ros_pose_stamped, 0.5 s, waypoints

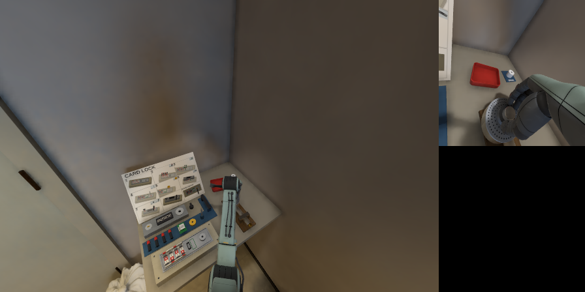R 702 -140 969, 0 0 -100, 91 -42 0, 38, tips 20 27 149, 30 85 150, 8 84 150, -13 49 79. Base. Camera 119 -8 1711, 84 -8 -54, -10 -100 0
pose: {position: {x: 0.7023, y: -0.1395, z: 0.9688}, orientation: {x: -0.843, y: -0.538, z: -0.001, w: 0.002}}
gripper: {position: 0.0381}
thumb: {thumb_x: 0.0198, thumb_y: 0.0272, thumb_z: 0.1491}
index: {index_x: 0.0304, index_y: 0.0847, index_z: 0.1498}
middle: {middle_x: 0.0083, middle_y: 0.0840, middle_z: 0.1497}
ring: {ring_x: -0.0134, ring_y: 0.0488, ring_z: 0.0795}
base: {forward: 0.0000, left: 0.0000, turn_left: 0.000}

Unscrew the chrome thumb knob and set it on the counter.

pose: {position: {x: 0.7027, y: -0.1393, z: 0.9679}, orientation: {x: -0.982, y: -0.187, z: 0.004, w: -0.002}}
gripper: {position: 0.0384}
thumb: {thumb_x: 0.0196, thumb_y: 0.0273, thumb_z: 0.1491}
index: {index_x: 0.0304, index_y: 0.0850, index_z: 0.1498}
middle: {middle_x: 0.0083, middle_y: 0.0841, middle_z: 0.1497}
ring: {ring_x: -0.0134, ring_y: 0.0492, ring_z: 0.0790}
